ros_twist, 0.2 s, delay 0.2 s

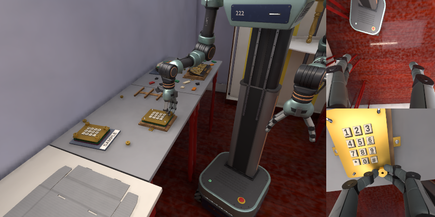R 370 -278 54, 0 0 -100, -98 -22 0, 10, tips 0 -12 145, 12 15 146, -12 15 146. L 262 250 115, 0 0 -100, -21 98 0, 126, tips 0 75 145, 12 -74 147, -12 -74 147. Base. Camera 1011 319 621, -60 -60 -53, -68 73 -6

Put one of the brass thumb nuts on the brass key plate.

right_twist: {linear: {x: -0.018, y: -0.007, z: 0.004}, angular: {x: 0.00, y: 0.02, z: 0.06}}
right_gripper: {position: 0.000}
right_thumb: {thumb_x: 0.000, thumb_y: -0.037, thumb_z: 0.013}
right_index: {index_x: 0.000, index_y: 0.026, index_z: 0.009}
right_middle: {middle_x: 0.000, middle_y: 0.025, middle_z: 0.010}
left_twist: {linear: {x: 0.000, y: 0.000, z: 0.000}, angular: {x: 0.00, y: 0.00, z: 0.00}}
left_gripper: {position: 0.126}
left_thumb: {thumb_x: 0.000, thumb_y: 0.000, thumb_z: 0.000}
left_index: {index_x: 0.000, index_y: 0.000, index_z: 0.000}
left_middle: {middle_x: 0.000, middle_y: 0.000, middle_z: 0.000}
cmd_vel: {linear: {x: 0.000, y: 0.000}, angular: {z: 0.00}}
